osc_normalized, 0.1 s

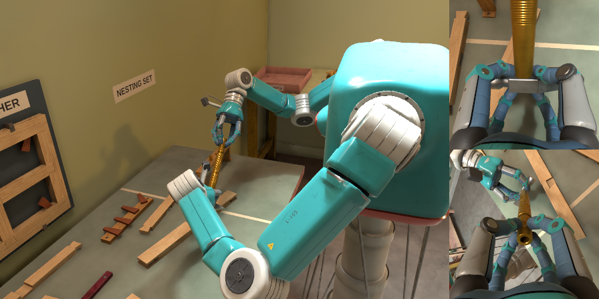R 441 -41 1017, 0 71 -70, -17 -69 -70, 15, tips 0 -14 122, 14 0 123, 0 15 123, -14 0 123. L 440 98 882, 10 -69 -71, -70 -56 44, 28, tips 0 21 122, 22 0 121, 0 -21 121, -21 0 121. Base. Camera 70 853 1482, 34 -83 -45, -93 -36 -4

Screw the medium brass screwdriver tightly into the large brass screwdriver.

[-0.002, 0.000, -0.001, 0.001, -0.171, 0.174, 0.66, 0.000, -0.014, 0.000, 0.015, 0.000, 0.001, 0.000, 0.015, 0.001, -0.014, 0.000, 0.001, 0.000, 0.000, 0.000, 0.000, 0.000, 0.000, 0.80, 0.000, 0.000, 0.000, 0.000, 0.000, 0.000, 0.000, 0.000, 0.000, 0.000, 0.000, 0.000, 0.000, 0.000, 0.000]
